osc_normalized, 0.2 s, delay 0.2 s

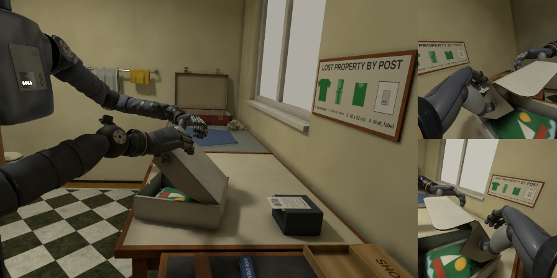R 504 -5 218, 30 63 -71, 74 31 59, 46, tips 15 16 124, 21 77 125, 4 77 125, -13 78 122, -28 79 110. L 544 192 218, 12 -75 -66, -63 45 -63, 42, tips 15 -18 124, 21 -75 126, 4 -75 126, -12 -76 122, -27 -78 109. Base. Camera 557 -754 442, 5 97 -23, 100 -4 5

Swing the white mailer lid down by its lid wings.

[-0.030, 0.003, -0.034, -0.012, -0.045, -0.008, 0.07, 0.000, 0.000, 0.000, 0.000, 0.000, 0.000, 0.000, 0.000, 0.000, 0.000, 0.000, 0.000, 0.000, 0.000, 0.000, -0.030, 0.007, -0.038, -0.007, -0.061, 0.002, 0.18, 0.000, 0.000, 0.000, 0.000, 0.000, 0.000, 0.000, 0.000, 0.000, 0.000, 0.000, 0.000, 0.000, 0.000, 0.000, 0.000, 0.000, 0.000]
